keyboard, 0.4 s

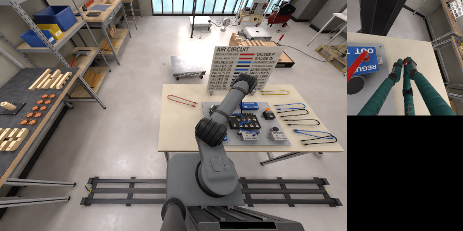R 232 772 371, -60 63 -49, -49 -77 -40, 15. Base. Head 0 57. Camera 836, 0 84 54, 100 0 0

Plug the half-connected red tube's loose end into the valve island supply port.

> r38 x15
